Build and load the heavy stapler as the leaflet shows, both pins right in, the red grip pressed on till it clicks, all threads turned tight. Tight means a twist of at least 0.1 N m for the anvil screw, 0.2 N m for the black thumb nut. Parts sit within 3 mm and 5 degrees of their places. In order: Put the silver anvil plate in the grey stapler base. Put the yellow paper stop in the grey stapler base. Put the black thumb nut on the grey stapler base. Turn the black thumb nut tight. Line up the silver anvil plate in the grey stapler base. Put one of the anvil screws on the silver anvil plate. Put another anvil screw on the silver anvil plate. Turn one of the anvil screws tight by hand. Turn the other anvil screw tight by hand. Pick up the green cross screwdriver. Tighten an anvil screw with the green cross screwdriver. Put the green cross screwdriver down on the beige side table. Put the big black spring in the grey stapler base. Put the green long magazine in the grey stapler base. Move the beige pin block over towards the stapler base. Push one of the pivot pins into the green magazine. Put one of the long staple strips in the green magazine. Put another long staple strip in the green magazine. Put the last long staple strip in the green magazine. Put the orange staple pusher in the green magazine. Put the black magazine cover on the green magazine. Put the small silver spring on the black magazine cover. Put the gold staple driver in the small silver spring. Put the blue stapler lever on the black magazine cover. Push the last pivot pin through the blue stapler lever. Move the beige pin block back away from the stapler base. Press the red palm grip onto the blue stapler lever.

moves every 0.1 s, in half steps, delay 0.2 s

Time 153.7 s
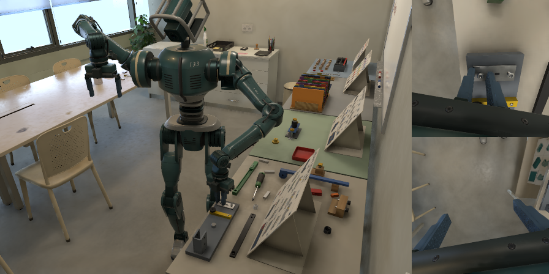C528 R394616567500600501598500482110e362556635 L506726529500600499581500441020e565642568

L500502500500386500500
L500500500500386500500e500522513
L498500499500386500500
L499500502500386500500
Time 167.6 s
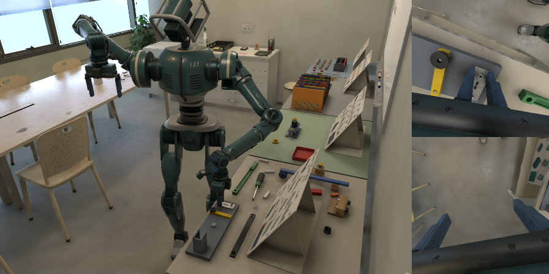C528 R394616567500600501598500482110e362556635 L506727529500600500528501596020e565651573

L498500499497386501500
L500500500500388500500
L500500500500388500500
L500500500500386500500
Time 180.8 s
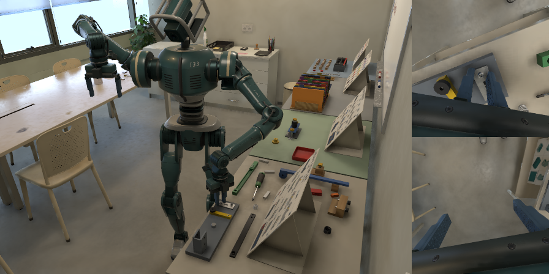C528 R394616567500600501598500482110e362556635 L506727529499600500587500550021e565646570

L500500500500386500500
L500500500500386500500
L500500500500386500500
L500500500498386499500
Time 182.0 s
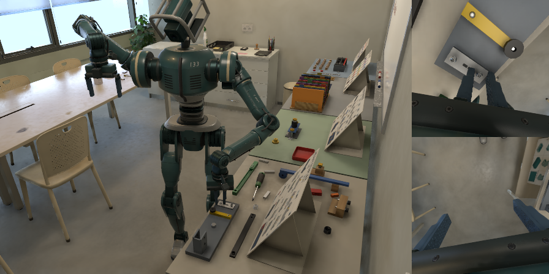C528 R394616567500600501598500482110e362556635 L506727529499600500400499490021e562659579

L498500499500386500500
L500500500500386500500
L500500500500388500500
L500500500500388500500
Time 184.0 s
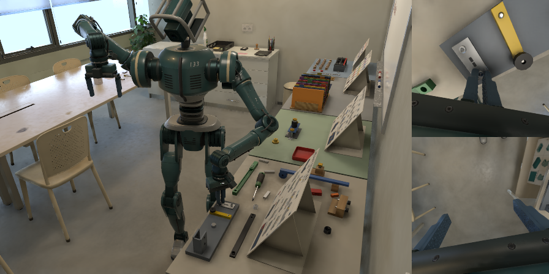C528 R394616567500600501598500482110e362556635 L507727530500600501404500473009e562661580

L497502495499592502500
L497502495499556502500
L496502494499520502500
hold
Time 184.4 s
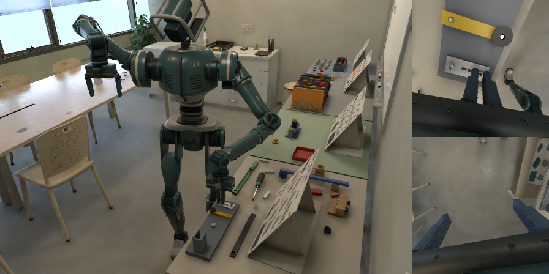C528 R394616567500600501598500482110e362556634 L507727530500600500406500535009e564657577

hold
L495502496497540501500
L495502496497582501500
L495502496499596502500
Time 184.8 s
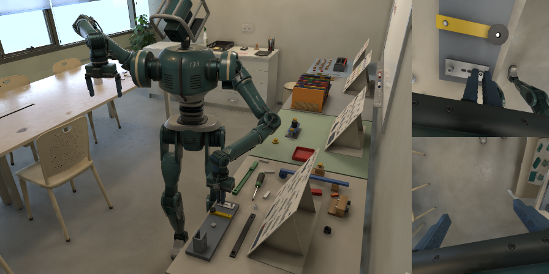C528 R394616567500600501598500482110e362556635 L507727530500600501412500547009e564656577

L495502496499598502500
L494502498499600502500
L494502498499600502500
L494502498499600502500
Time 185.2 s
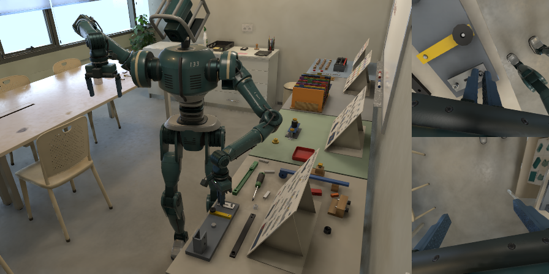C528 R394616567500600501598500482110e362556635 L507727530500600500466500594009e565653575

L494502500502600501500
L494502500502598501500
L495502503501598503500
L495502503501600503500
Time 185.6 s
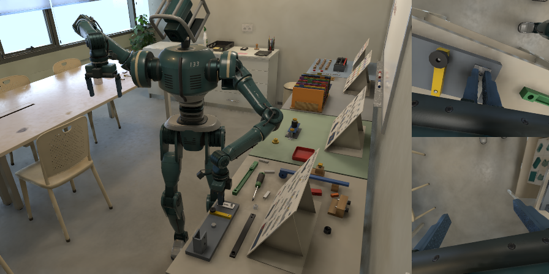C528 R394616567500600501598500482110e362556635 L507727529500600500540500592009e565649572

L497502503500596500500
L497502503500572500500
L500500500500496500500
hold
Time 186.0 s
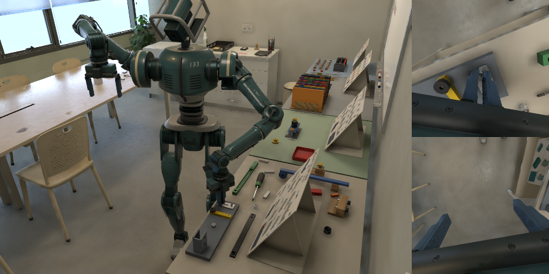C528 R394616567500600501598500482110e362556635 L507727529499600499590501543009e565646570

hold
hold
hold
L500500500500500500512
hold
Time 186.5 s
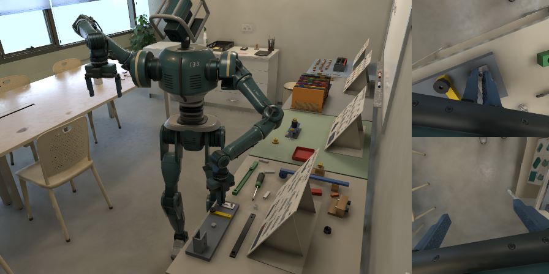C528 R394616567500600501598500482110e362556635 L507726529499600499586501550009e565646571

hold
hold
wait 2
L505480497500496500500
L515462492500488500500
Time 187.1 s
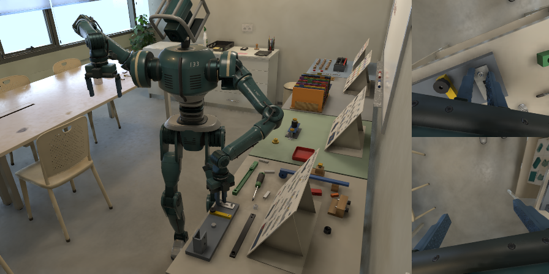C528 R394616567500600501598500482110e362556635 L507726529499600499586501550021e565646571

L537468483500466500500
L554484476503448499500
L547502479503456499500
L527512488500474500500
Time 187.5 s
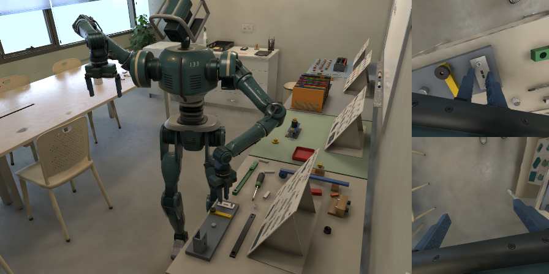C528 R394616567500600501598500482110e362556635 L511721527500600499579501561021e569644571

L512512495500488500500
hold
hold
hold
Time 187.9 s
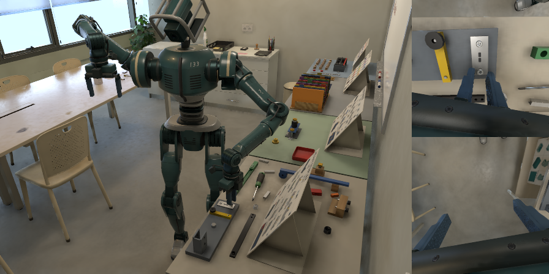C528 R394616567500600501598500482110e362556635 L518722524500600500563500578021e571643573

hold
L500510500
L501518498499500502500
L500520500
L500516500498500499479
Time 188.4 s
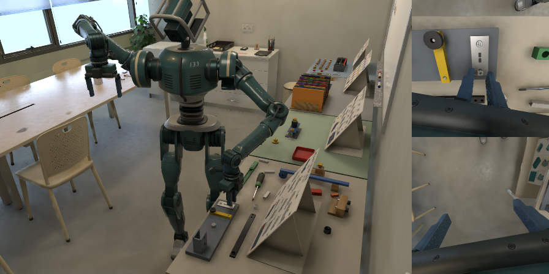C528 R394616567500600501598500482110e362556635 L518724524500600500563500578021e570644573

hold
L500502500500500500500
hold
hold
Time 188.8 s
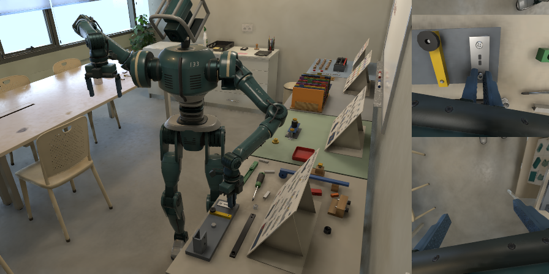C528 R394616567500600501598500482110e362556635 L518726524500600499563501578010e570645573

hold
L500500500500506500500
L500500500500538500500
L500500500500574500500
L500500500500588500500
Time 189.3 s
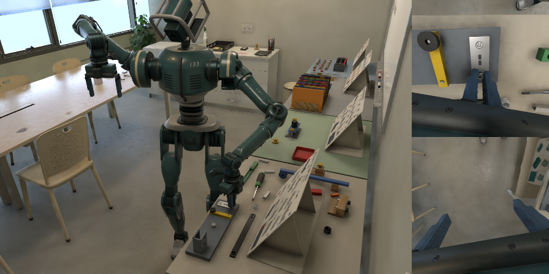C528 R394616567500600501598500482110e362556635 L518726524500600500564501577009e570645573

L500500500500590500500
L500500500500592500500
L500500500500592500500
L500500500500592500500
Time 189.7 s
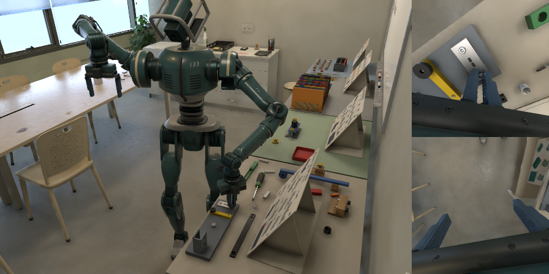C528 R394616567500600501598500482110e362556635 L518726524499600499597501525009e570643572

L500500500501586498511
L500500500501552498500
L500500500502518501500
hold
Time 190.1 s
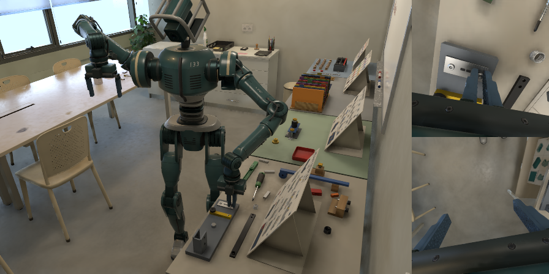C528 R394616567500600501598500482110e362556635 L518726524499600499594500465010e570641571

L500500500500492500500
L500500500498452499500
L500500500498412499500
L500500500500394500500
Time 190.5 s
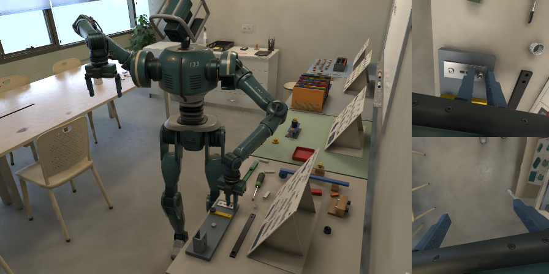C528 R394616567500600501598500482110e362556635 L518726524499600500588501453020e570641570

L500500500500390500500
L500500500500390500500
L498500499499390502500
L500500500500390500500
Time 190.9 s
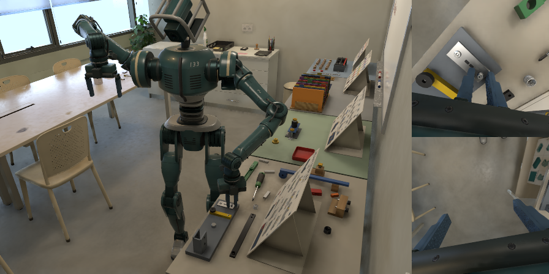C528 R394616567500600501598500482110e362556635 L518726524500600500597500525020e570643572

L500500500500392500500
L500500500500392500500
L500500500500390500500
L500500500498390499500
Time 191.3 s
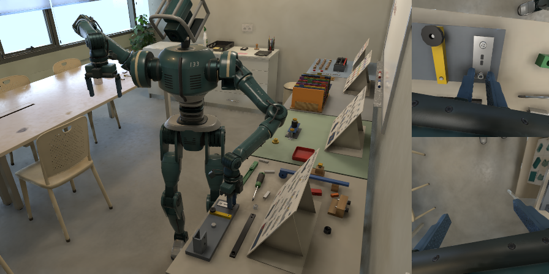C528 R394616567500600501598500482110e362556635 L518726524499600500546500589020e570646573

L500500500498390499500
L500500500500390500500
L500500500500390500500
L500500500500392500500
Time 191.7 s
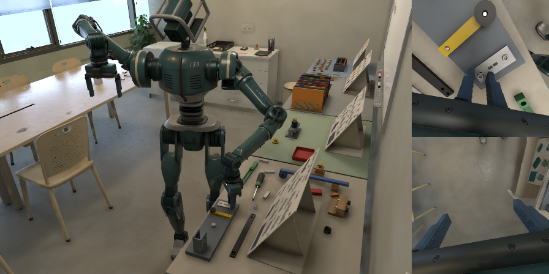C528 R394616567500600501598500482110e362556635 L518726524499600500465500594020e569649575

L498500499500392500500
L498500499500390500500
L500500500498390499500
L502500501498390499500
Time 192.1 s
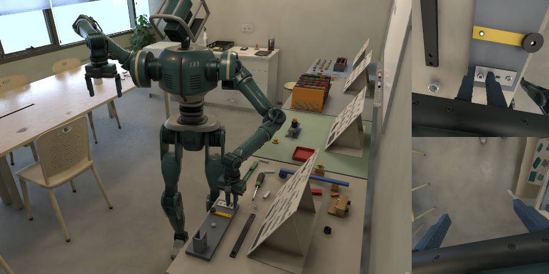C528 R394616567500600501598500482110e362556635 L518726524499600500407499537020e569652577

L500500500500392500500
L498500499500392500500
L498500499500390500500
L500500500500390500500
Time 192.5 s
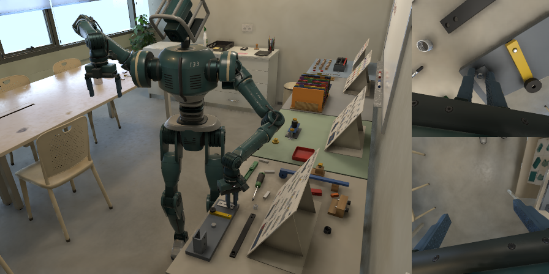C528 R394616567500600501598500482110e362556635 L518726524499600500410499456020e568656579

L500502500500390500500
L500500500500390500500
L500500500500398500479
L500500500500438500500
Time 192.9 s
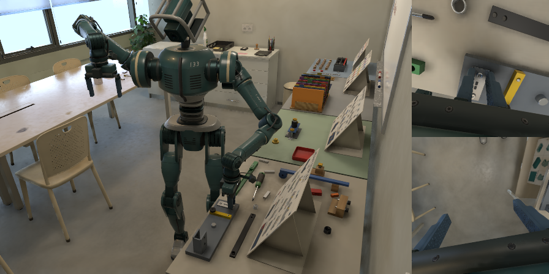C528 R394616567500600501598500482110e362556635 L518726524499600500473500404020e565660582

hold
L501500498498498499500
L501500498498508499500
L501500498500546500500
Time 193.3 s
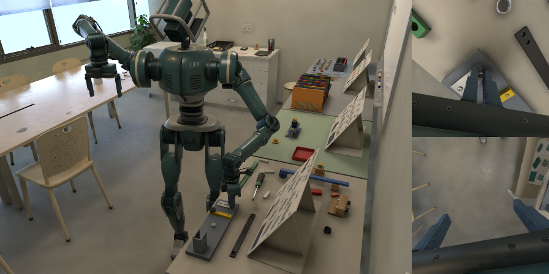C528 R394616567500600501598500482110e362556635 L518727524499600500521500402010e564663583

L501500498500588500500
L501500498500606500500
L501500498500602500500
L501500498498564499500
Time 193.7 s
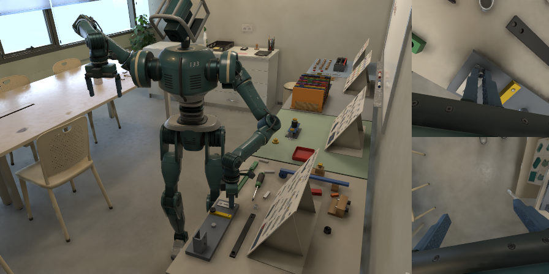C528 R394616567500600501598500482110e362556635 L518727524499600500487500401009e565661582

L501500496498524499500
hold
hold
L501500496500546500500
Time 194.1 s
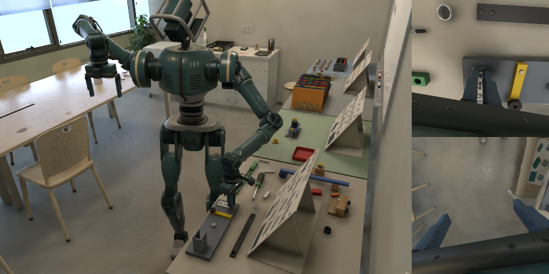C528 R394616567500600501598500482110e362556635 L518726524499600500442500419009e567658581

L501500496500592500500
L501500496500608500500
L501500496498610499500
L499500496498612499500
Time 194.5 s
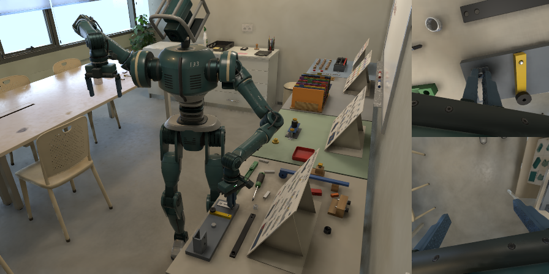C528 R394616567500600501598500482110e362556635 L518726525499600500418500443009e567656580

L499500496500612500500
L499500496499610502500
L499500496499610502500
L499500497499612502500
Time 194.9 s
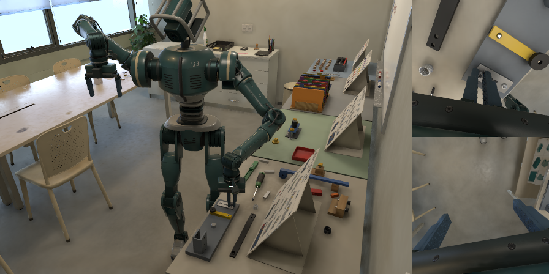C528 R394616567500600501598500482110e362556634 L518726525500600500403500523009e568652577

L497500497499612502500
L497500497500610500500
L497500497500610500500
L496500499499612502500
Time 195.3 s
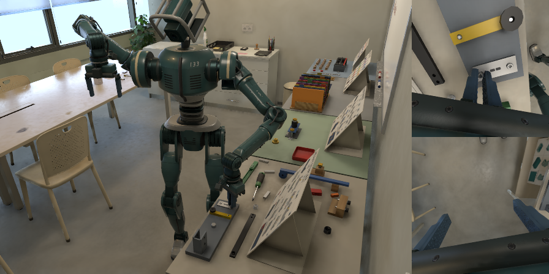C528 R394616567500600501598500482110e362556635 L518726524500600500451500587009e569649575

L496500499499612502500
L498500499502610501500
L497500501502610501500
L497500501500610500500
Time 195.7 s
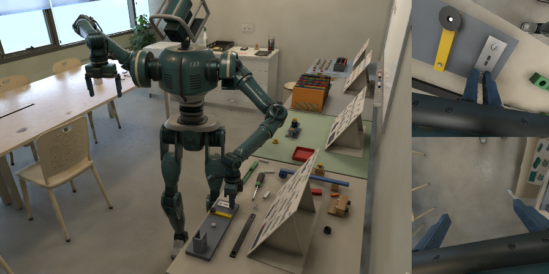C528 R394616567500600501598500482110e362556635 L518726524500600499522501597009e570646574

L497500501500610500500
L499500502502610501500
L499500502502610501500
L499500502500610500500
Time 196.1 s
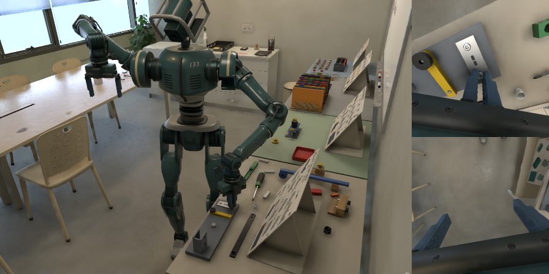C528 R394616567500600501598500482110e362556635 L518727524500600499592501539009e570643572

L501500503500602500512
L501500503501562498500
L501500503501522498500
L500500500
